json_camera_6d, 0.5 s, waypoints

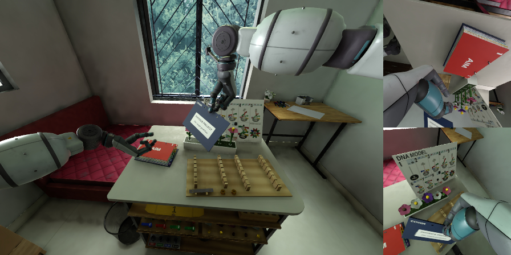R 92 -76 555, -49 81 32, 80 27 54, 0, tips 21 50 153, 26 67 155, 9 56 79. L -205 56 657, 82 -41 40, -37 -91 -17, 6, tips 21 -39 153, 23 -77 155, 9 -54 93. Base. Head 0 32. Camera 572, 0 -85 -53
{"right": {"position": [0.092, -0.076, 0.555], "rotation": [-0.349, -0.518, 0.781, 0.799, 0.272, 0.537], "gripper": 0.000, "thumb": [0.021, 0.050, 0.153], "index": [0.026, 0.067, 0.155], "middle": [0.009, 0.056, 0.079]}, "left": {"position": [-0.205, 0.056, 0.657], "rotation": [-0.439, 0.006, 0.899, -0.368, -0.914, -0.173], "gripper": 0.006, "thumb": [0.021, -0.039, 0.153], "index": [0.023, -0.077, 0.155], "middle": [0.009, -0.054, 0.093]}, "base": [0.000, 0.000, 0.000], "head": [-0.001, 0.559]}

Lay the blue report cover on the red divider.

{"right": {"position": [-0.016, -0.091, 0.587], "rotation": [0.032, -0.400, 0.916, 0.698, 0.665, 0.266], "gripper": 0.000, "thumb": [0.023, 0.063, 0.148], "index": [0.027, 0.054, 0.150], "middle": [0.009, 0.055, 0.079]}, "left": {"position": [-0.181, 0.025, 0.654], "rotation": [0.027, -0.305, 0.952, -0.530, -0.812, -0.245], "gripper": 0.007, "thumb": [0.021, -0.039, 0.153], "index": [0.024, -0.077, 0.155], "middle": [0.009, -0.054, 0.093]}, "base": [0.000, 0.000, 0.000], "head": [-0.002, 0.562]}
